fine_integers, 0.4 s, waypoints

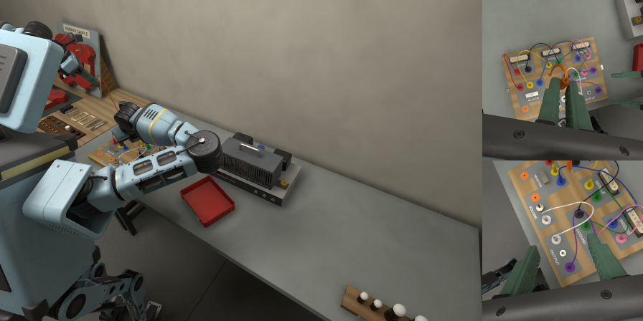R 398 -136 231, 33 47 -82, 82 -58 0, 60. L 493 3 416, 35 -34 -87, -70 -71 0, 9. Base. Camera -259 -747 864, 70 16 -70, 22 -98 -1
39801,-13648,23128,-24457,-12635,-7776,5987,49265,333,41555,26531,-10875,6929,886,0,0,0

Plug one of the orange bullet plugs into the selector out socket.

39780,-13673,23127,-24458,-12635,-7776,5987,49265,335,41561,26532,-10875,6928,0,-4,2,0
